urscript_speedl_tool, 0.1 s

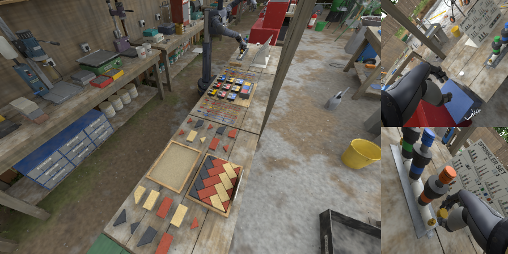R 641 847 2186, 0 100 0, 98 0 22, 20, tips 16 29 124, 24 63 125, 6 63 125, -10 43 56, -22 41 51. L 864 533 2809, 0 100 0, -68 0 74, 34, tips 15 -22 124, 24 -71 125, 6 -71 125, -10 -40 66, -21 -39 59. Base. Camera 959, -4 72 69, 100 5 0

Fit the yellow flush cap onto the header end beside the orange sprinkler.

speedl(in_tool([0.003, 0.002, 0.001, 0.00, 0.00, 0.00]), a=5) # right
rq_move(242) # right
set_thumb([0.000, 0.000, 0.000]) # right
set_index([0.000, 0.000, 0.000]) # right
set_middle([0.000, 0.000, 0.000]) # right
set_ring([0.000, 0.000, 0.000]) # right
set_little([0.000, 0.000, 0.000]) # right
speedl(in_tool([0.000, 0.000, 0.000, 0.00, 0.00, 0.00]), a=5) # left
rq_move(165) # left
set_thumb([0.000, 0.000, 0.000]) # left
set_index([0.000, 0.000, 0.000]) # left
set_middle([0.000, 0.000, 0.000]) # left
set_ring([0.000, 0.000, 0.000]) # left
set_little([0.000, 0.000, 0.000]) # left
set_base([0.000, 0.000, 0.00])
